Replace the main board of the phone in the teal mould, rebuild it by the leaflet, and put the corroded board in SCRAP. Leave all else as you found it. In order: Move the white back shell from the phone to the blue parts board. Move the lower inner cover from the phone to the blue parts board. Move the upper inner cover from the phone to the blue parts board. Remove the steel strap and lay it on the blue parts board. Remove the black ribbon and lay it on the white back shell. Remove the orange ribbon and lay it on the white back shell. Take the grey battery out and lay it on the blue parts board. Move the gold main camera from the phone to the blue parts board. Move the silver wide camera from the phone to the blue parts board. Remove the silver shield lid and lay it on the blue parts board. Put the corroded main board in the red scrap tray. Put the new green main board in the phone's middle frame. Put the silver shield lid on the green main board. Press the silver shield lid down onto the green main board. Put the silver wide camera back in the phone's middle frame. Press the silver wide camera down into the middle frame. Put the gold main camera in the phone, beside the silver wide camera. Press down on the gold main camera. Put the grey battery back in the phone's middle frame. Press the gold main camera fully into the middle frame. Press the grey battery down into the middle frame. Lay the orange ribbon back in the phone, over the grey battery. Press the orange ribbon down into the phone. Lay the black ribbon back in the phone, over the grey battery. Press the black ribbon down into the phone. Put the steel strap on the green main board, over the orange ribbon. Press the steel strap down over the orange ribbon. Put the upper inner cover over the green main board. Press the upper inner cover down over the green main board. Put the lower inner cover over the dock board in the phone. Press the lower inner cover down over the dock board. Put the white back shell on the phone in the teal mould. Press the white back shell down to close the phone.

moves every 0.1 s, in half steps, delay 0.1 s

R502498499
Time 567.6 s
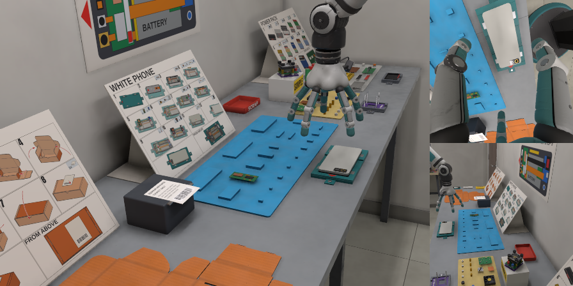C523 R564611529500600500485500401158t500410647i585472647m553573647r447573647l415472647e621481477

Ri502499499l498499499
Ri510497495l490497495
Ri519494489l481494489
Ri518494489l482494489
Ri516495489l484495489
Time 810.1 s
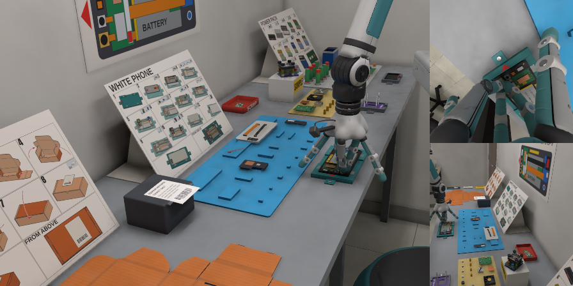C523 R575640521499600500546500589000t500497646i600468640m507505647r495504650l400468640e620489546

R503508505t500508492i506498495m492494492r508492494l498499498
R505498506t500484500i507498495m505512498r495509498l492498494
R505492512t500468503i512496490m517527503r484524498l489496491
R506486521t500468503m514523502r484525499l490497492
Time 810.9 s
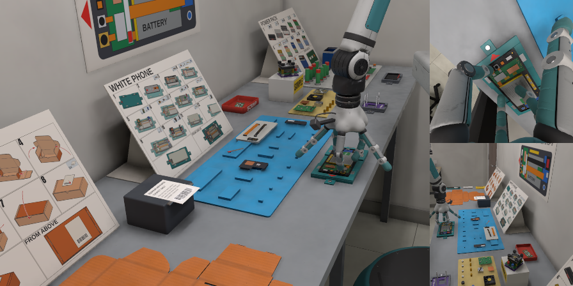C523 R577638530500600500546500589057t500463646i610464632m522529646r479528647l388464630e622486550

R513496548i504499496
R514498546500502500500
R510504536i503499497
R507508525500500500500
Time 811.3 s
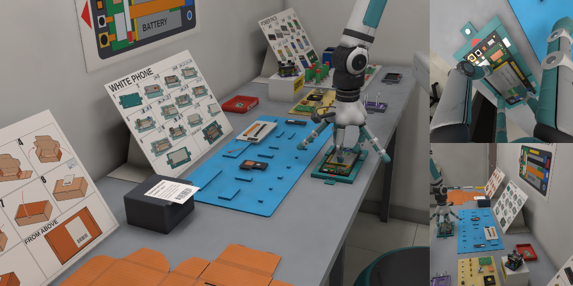C523 R580638539500600500547500588060t500462647i611464631m523530646r478531646l388464630e623484555

hold
R503500505
hold
hold
hold
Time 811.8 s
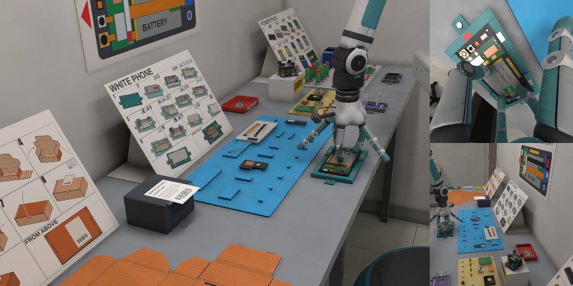C523 R580639542500600500547500588060t500462647i611464631m523530646r478531646l387464630e622485556

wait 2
R502504501
R502508501
R502508501
R501506502
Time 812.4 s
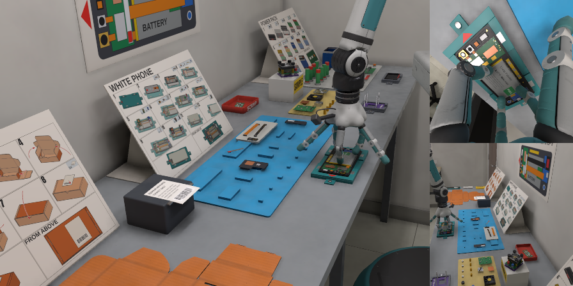C523 R580640541500600500547500588060t500462647i611464631m523530646r478531646l387464630e622485556

R501508502
R501510502
R503512503t500499500
R503514503m500500501r501500501
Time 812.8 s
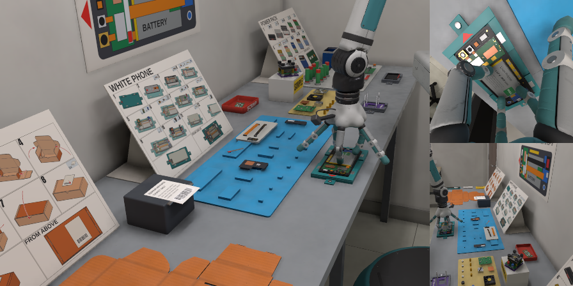C523 R580640541500600500547500588060t500462646i611464631m522531646r477531646l387464630e621486556

R501514502
R502516501t500503500i501499499m499499500r501499500
Rt500508498i499500501m496495499r504495499l502501502
Rt500513496i495501504m493491497r507491497l506502505
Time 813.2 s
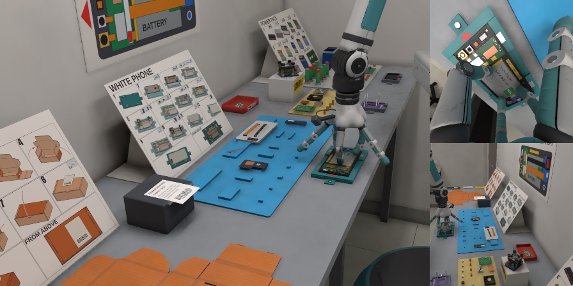C523 R580641541500600500547500588060t500463646i611464631m522531646r477531646l388464630e621486555

Rt500513496i493503506m493490497r507490497l508502507
Ri493502506
Rt500488504i505498495m503506503r496506503l495498495
R502506501t500480505m508512504r492512504l495498495
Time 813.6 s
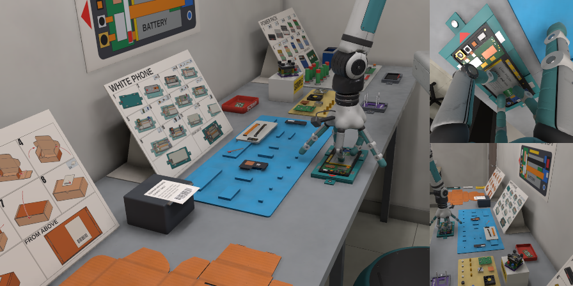C523 R580641542500600501547499588040t500475642i605466636m517524643r483524643l394465635e620486555

R502500501t500476506i504499496m510514505r490515505l494498494
R503494503498500499500t500478504m511514504r489515504l494498494
R503488503t500483503m509511503r491512503l493498494
R503476503t500501500i503499497m506508502
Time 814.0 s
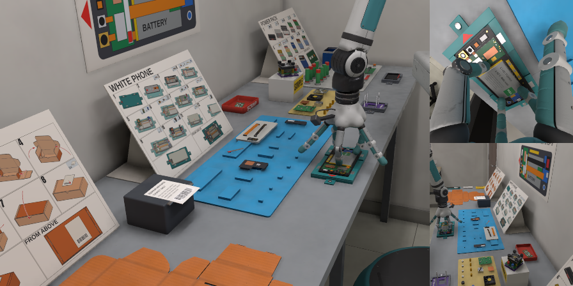C523 R580640541500600500547500588076t500451648i607465635m526536647r474537647l391464633e621486556

R503468503t500508499m499499499r501498499l496499496
R504478501m496495499r504494499l500500499
Rt500505499m496494498
Rm497496499r503496499
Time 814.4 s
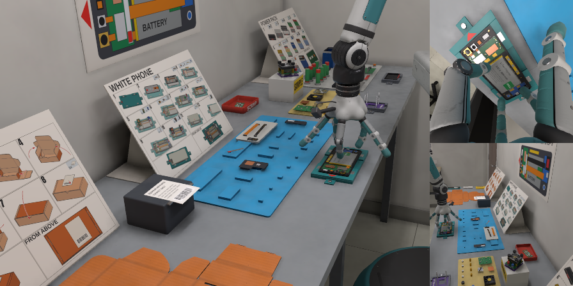C523 R580636541500600500547500588074t500457647i606466635m527537647r473537647l388463629e625483557

hold
R501498502i505498495r501499500l500500501
Rt500493502m504505502r496505502
Rt500478504m513518504r487518504l500500501
Rt500463502i504499496m521529502r479529502
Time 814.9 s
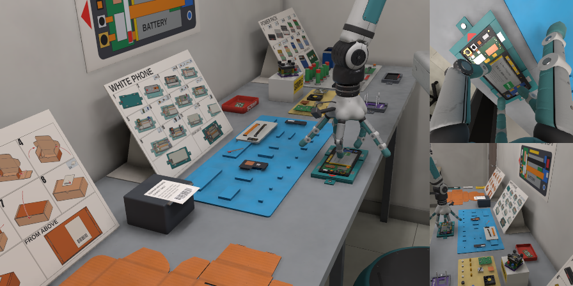C523 R580636541500600500547500588071t500457647i606465635m525535647r474535647l387463629e625483557

Rt500464499i504499497m521529499r479529499
Rt500472496m517523496r483523496
Rl499500499
Ri504499497
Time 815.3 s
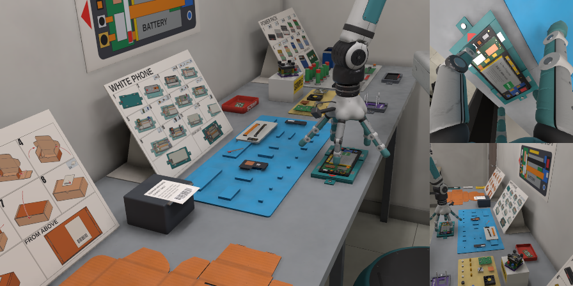C523 R580636541500600500547500588150t500415648i608465634m548567649r452567649l388463630e625483557

Ri504499496
R499498504500498500500t500506500m499499500r501499500
R487498517500488500500t500511500m497496500r503496500
R472496533500478500500t500512500m495493500r505493500
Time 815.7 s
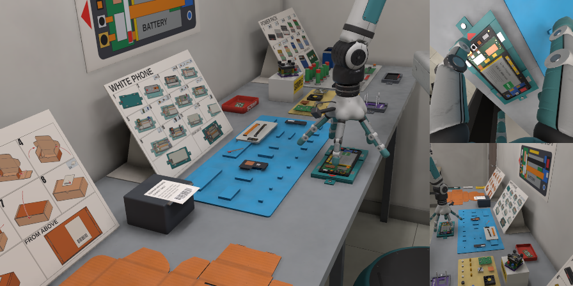C523 R580636542500600500546500589158t500410647i611464631m552572647r447572647l389464631e625483557

R454494551500464500500t500510499m494492499r506492499
R440494564500452500500t500507499m494492499r506492499
R426494574500444500500t500506500m494492500r506492500
R422494583500440500500t500504500m494492500r506492500
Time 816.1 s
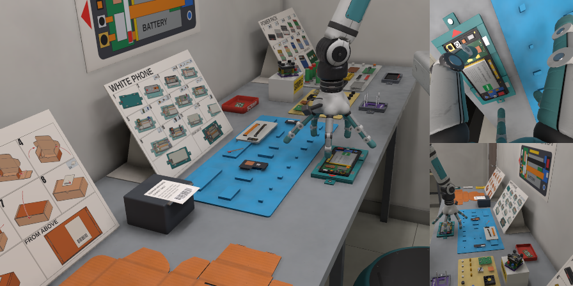C523 R570635552500600500522500598137t500425646i612464629m545563647r454563647l389464631e621485562

R419492585499436502500t500505500m494491500r506491500
R419492585501436502500t500506500m493491500r507491500
R419492585502436501500t500507500m493490500r507490500
R419492585502436501500t500507500m493490500r507490500
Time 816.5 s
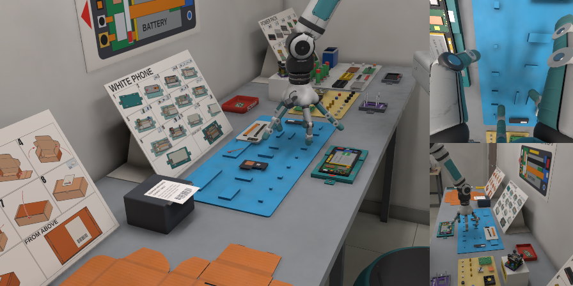C523 R552633570500600499475501597117t500431646i612464629m538553647r462553647l389464631e613489571

R419492585499436502500t500507500m493490500r507490500
R422492583499438502500t500508500m493491500r507491500
R427492579502442501500t500508500m493491499r507491499
R434494570502448501500t500508500m493490494r507490494
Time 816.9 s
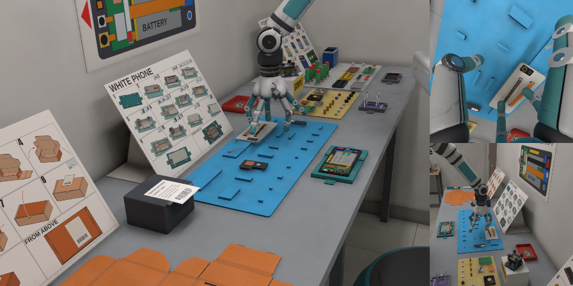C523 R534632588501600499432501574092t500440647i612464629m530541647r470541647l389464631e605497580

R449498554501460502500t500509500m493490491r507490491
R467504536501474502500t500510500m494491489r506491489
R484502518499486502500t500511497m494492491r506492491
Rt500511493m494492495r506492495
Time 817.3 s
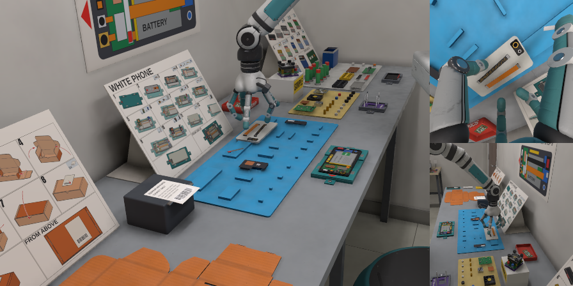C523 R522632600500600500413500549065t500451647i612464629m521529638r479529638l389464631e599504585

R502498501t500511489m494492497r506492497
Rt500511489m494492499r506492499
Rt500511493m497495500
Rt500509497m497496500r503496500
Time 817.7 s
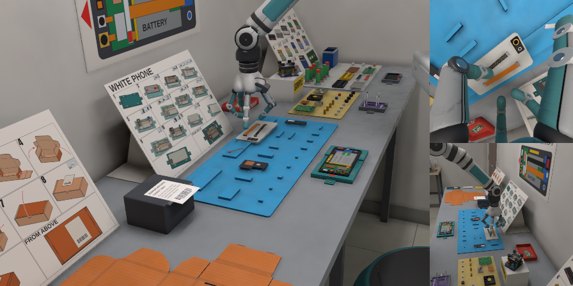C523 R521632601500600500412500548040t500466636i612464629m515520633r485520633l389464631e598505585

Rt500507499m497496500r503496500
Rt500506500
Rt500505500
Rt500506500
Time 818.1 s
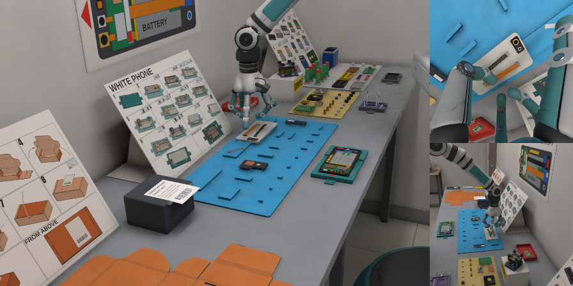C523 R521632601500600500412500548025t500476633i612464629m511515633r489515633l389464631e599505585

Rt500505500m499499500
Rt500502499m498498499r502498499
Rt500505496i496501504m496495496r504495496l501500501
Rt500501500i501500500m500500499r500499500l498499498
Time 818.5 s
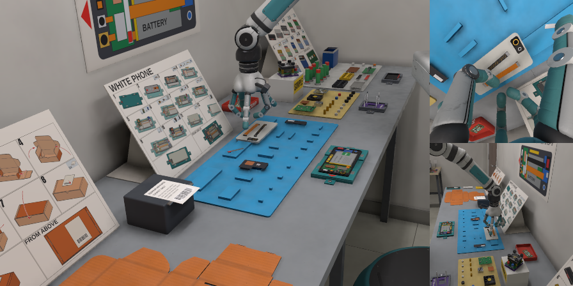C523 R521632601500600500412500548019t500482633i612464629m510514633r490514633l389464631e599505585

Rt500501501m501501501r499501501
hold
Rl499500499
hold
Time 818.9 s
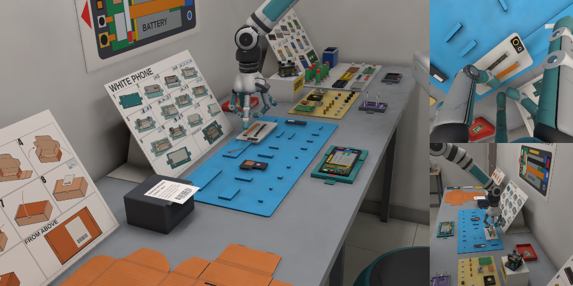C523 R521632601500600500412500548017t500483633i612464631m510513633r490513632l388463630e599505585

Ri502499498
hold
Rl498499498
Ri500500499
hold
Rl499500499
hold
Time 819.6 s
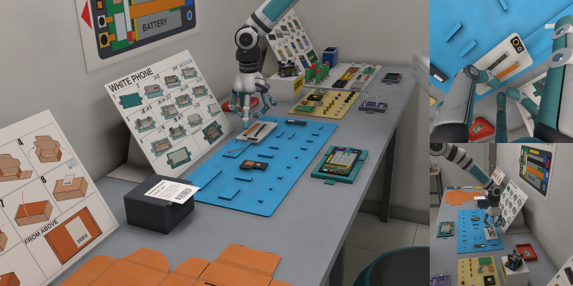C523 R521632601500600500412500548017t500483633i612464630m510513633r490513633l387463629e599505585

Ri500500501
hold
Ri500500501l498499498
R502500501
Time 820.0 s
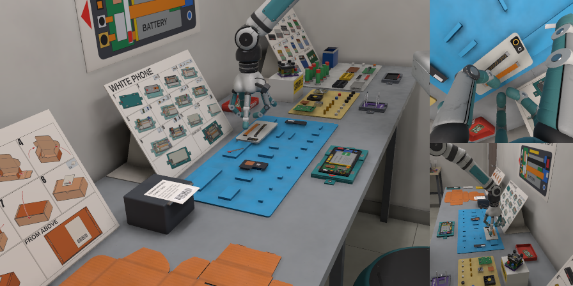C523 R521632601500600500412500548017t500483633i613463629m510513633r490513633l389464631e599505585

R504514501
R506528502i501500499l499500499
R508536502
R506536502
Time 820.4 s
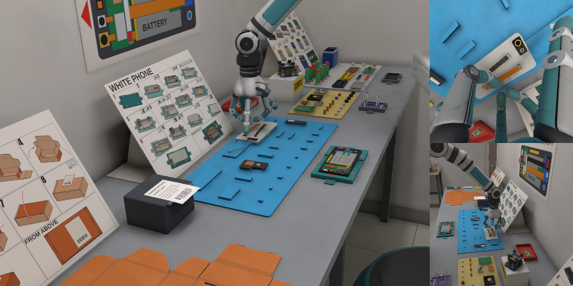C523 R522637601500600500412500548017t500483633i612464630m510513633r490513633l387463629e597506586

R504528501i502499498
R501518502502500501500
R501510502
R502506501i500500499
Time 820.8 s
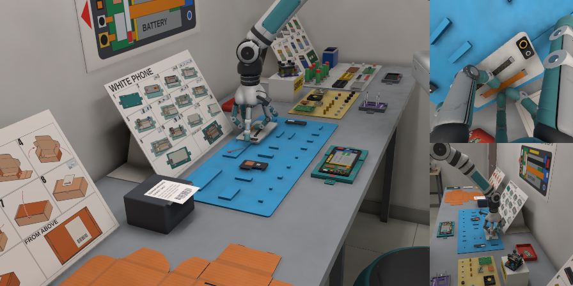C523 R522643601500600500412500548017t500483633i613463629m510513633r490513633l387463629e595510586

R502504501
R502500501
Ri503499497
Ri504499496
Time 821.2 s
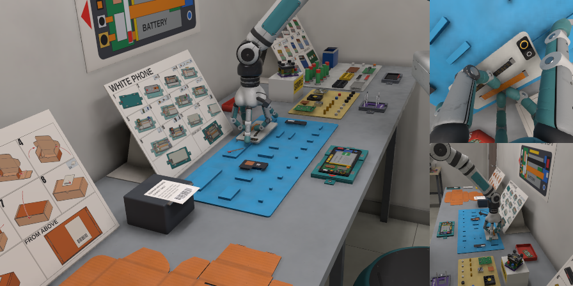C523 R522643601500600500412500548017t500483632i609465633m510513633r490513633l387463629e594510586

Ri504499496
Rt500502500i503499497m498498500r502498500
Rt500505500m497496500r503496500
Rt500501500m500499500r500499500
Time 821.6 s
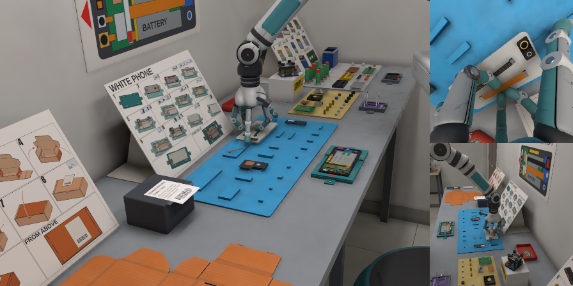C523 R522643601500600500412500548015t500484632i610465632m509513633r491513633l387463629e595510586

Rt500502499i501499499m499498499r501498499l503501503
Rt500502499i499500501m499498499r501498499l505502505
Rt500502500i503499497m499498500r502498500l500499500
Rt500501499i502500498m499499499r501499499l500500499
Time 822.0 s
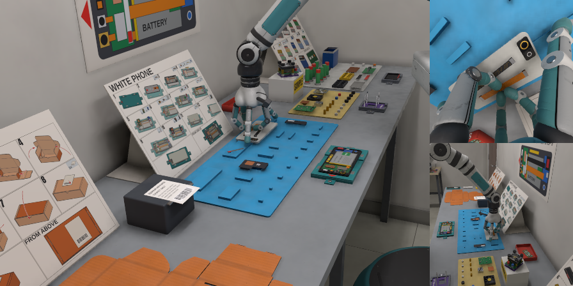C523 R522644601500600500412500548009t500488632i610464632m508510632r492510632l390464632e594510586

Rt500501499i499500500m499499499r501499499l501500500
Ri498501502l503501502
R502496501i499500501l502501501
Rt500501500
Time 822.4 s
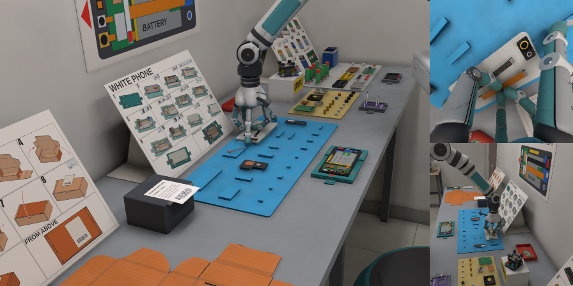C523 R522644601500600501412500548008t500488631i607465635m507509632r493509632l394466636e595510586

R502494501i499500500l498499498
Ri499500501
R502494501
R502494501i497501502
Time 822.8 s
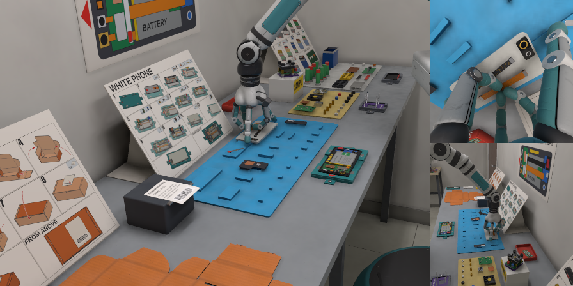C523 R522643601500600501412500548007t500489632i607465635m507509632r493509632l397466638e595510586

R502490501i499500500
R502486501
R502480501i498501501
R507472498
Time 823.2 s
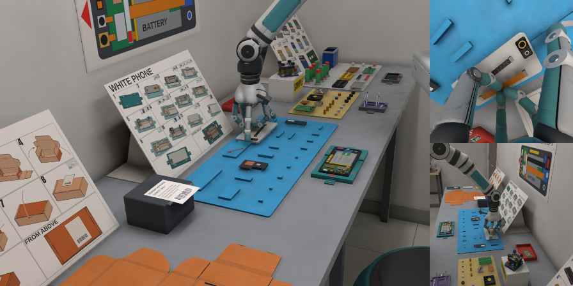C523 R522641601500600501412500548007t500489632i605465635m507509632r493509632l397466638e595509586

R516460488i497501503
R531458472
R553472447
R571486427i500500499
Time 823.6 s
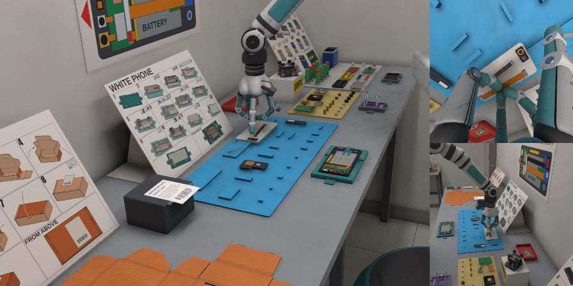C523 R527633596500600501412499548007t500489632i603466638m507509632r493509632l397466638e600503584

R582494420i502500498
R585496416i501500499
R585496416i499500500
R585496416
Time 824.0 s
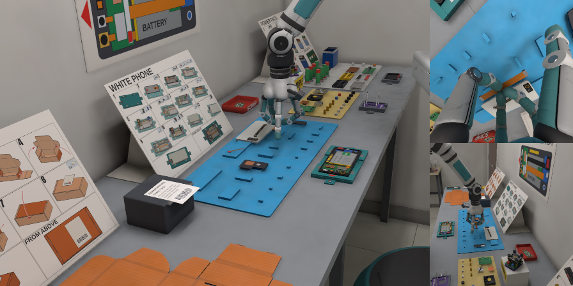C523 R544632578500600501412499548007t500489632i603467637m507509632r493509632l397466638e609492575

R585498416
R585498416499498498500
R584496418
R582496420
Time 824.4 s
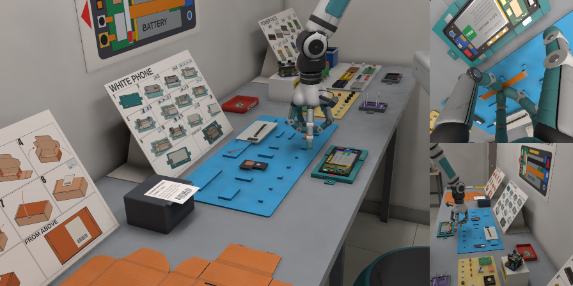C523 R563632559500600501412500547007t500489632i601467638m507509632r493509632l397466638e619486567

R576496426
R564500437
R549504454
R531506472
